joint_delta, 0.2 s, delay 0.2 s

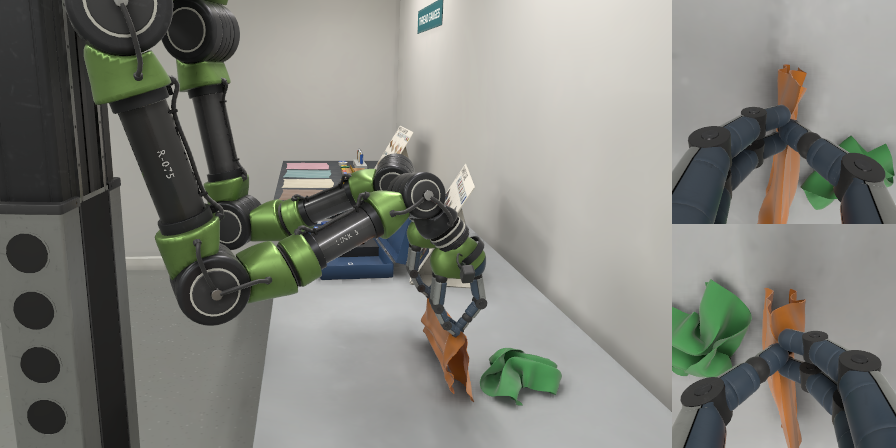R joints -22 9 105 -12 -73 -164, 553 -53 948, 3 0 -100, -99 -10 -3, 0, tips 0 -6 145, 12 5 147, -12 1 146. L joints -15 4 111 -14 -75 -161, 534 128 946, 3 0 -100, 99 10 3, 0, tips 0 5 145, 12 -4 147, -12 -4 146. Torso joints 689. Base. Camera 355 -984 1351, -1 97 -24, 100 1 1

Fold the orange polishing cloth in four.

R473401534460595547500t500520489i500482491m500484491 L466399526452602561500t500478488i500518491m500516492 B500500500
